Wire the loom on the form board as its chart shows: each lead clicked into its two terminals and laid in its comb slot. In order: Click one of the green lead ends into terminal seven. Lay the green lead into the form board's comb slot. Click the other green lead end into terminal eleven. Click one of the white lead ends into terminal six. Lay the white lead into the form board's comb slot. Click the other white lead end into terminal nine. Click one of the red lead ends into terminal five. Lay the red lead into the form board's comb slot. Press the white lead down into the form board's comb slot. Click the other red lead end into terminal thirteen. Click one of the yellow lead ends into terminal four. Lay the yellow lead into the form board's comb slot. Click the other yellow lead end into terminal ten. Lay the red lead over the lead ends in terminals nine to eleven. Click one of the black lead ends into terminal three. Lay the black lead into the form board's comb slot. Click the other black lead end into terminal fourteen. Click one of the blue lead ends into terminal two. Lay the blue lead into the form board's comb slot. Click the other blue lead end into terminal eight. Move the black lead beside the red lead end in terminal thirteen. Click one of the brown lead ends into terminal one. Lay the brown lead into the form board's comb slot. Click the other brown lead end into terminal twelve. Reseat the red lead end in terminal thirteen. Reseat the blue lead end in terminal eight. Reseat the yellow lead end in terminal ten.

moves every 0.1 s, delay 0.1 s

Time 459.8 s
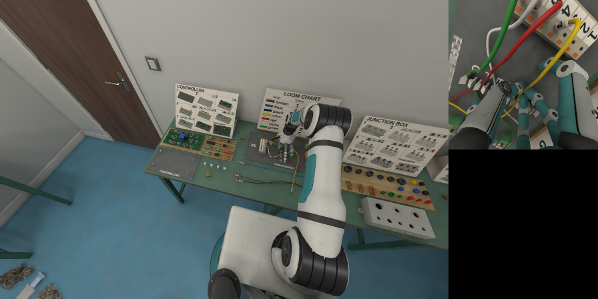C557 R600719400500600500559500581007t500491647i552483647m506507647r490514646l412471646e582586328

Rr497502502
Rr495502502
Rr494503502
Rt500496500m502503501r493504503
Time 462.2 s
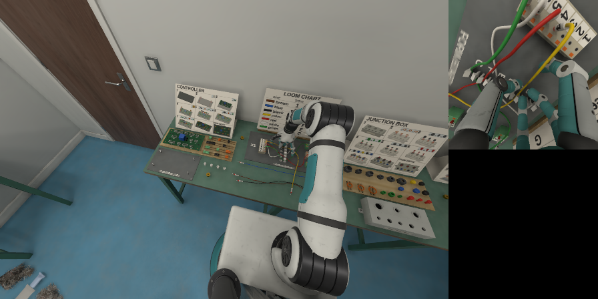C557 R601713400501600501552499585021t500484647i552483647m510513647r485517648l412471646e582581326

R507485499500495500500
R506490500500497500500
hold
hold
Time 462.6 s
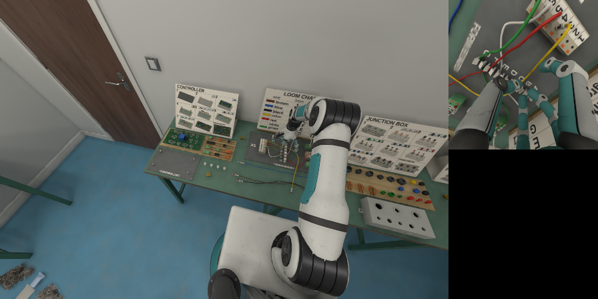C557 R603708400501600501547499588018t500484647i552483647m510513647r489515647l412471646e583579325

hold
Rt500505500i494502500m498497500r502497500l503501501
hold
Rt500505500m498497500r502497500l503501501
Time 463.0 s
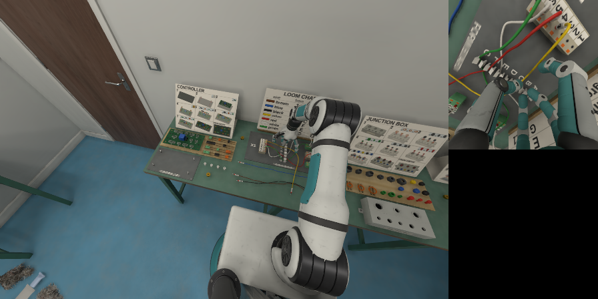C557 R603708400501600500547499588013t500488647i549484647m509511647r490513647l414472646e583579325

Rt500504500m498497500r502497500l502501501
Rm498497500r502497500
Rm498497500r502497500
Rm498497500r502497500
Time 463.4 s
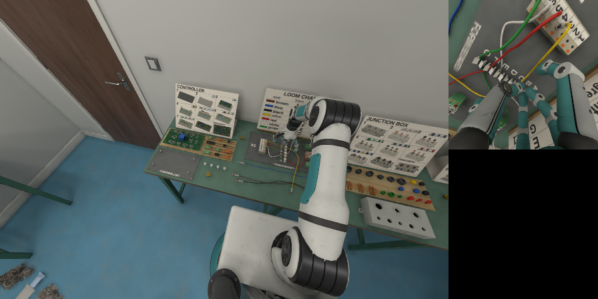C557 R603708400501600500547499588005t500492647i547485647m507508647r492510647l416473647e583579325

Rr502498499
Rm498499499r503498499
Rr503498499
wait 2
R500505498500504501500
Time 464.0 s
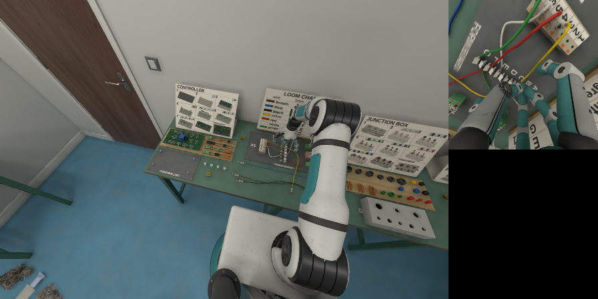C557 R603708400501600500547499588003t500492647i547485647m506507647r493508647l416473647e583579325

R500511498500507501500
R500514498499509500500
R499512499500509500500
R499510498500506500500
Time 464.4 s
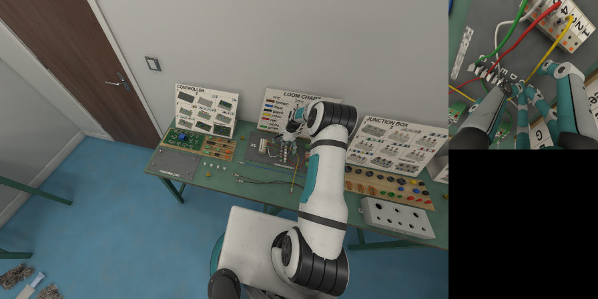C557 R602714400500600500557500582003t500492647i547485647m506507647r493508647l416473647e583583327

R500507498
R500505499
R500505499
R501505499
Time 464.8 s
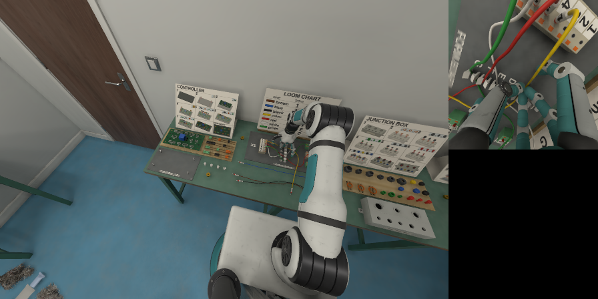C557 R602718400500600499559501581003t500492647i547485647m507507647r493508647l416473647e583585327

R501505499
R501505499
R500505499r502499500
R501504499r502499500
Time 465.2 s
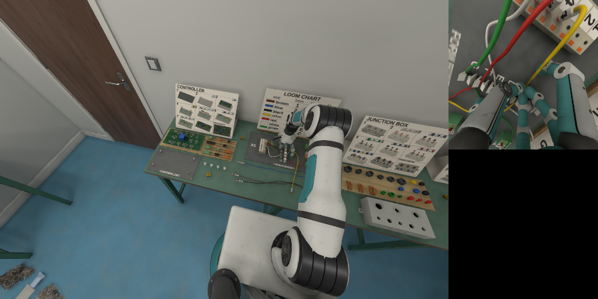C557 R602719400500600500559500581001t500492647i547485647m508506647r495506646l416473647e583587328

R501503498r501500500
hold
R501502497500500501500
hold
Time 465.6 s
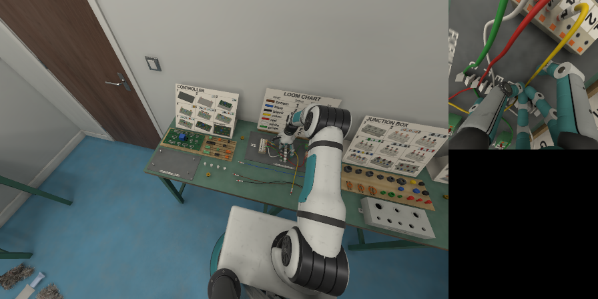C557 R602719400500600500559500581001t500491647i547485647m508506647r495505646l416473647e584587328

hold
R498502498
R495502499
R493502499
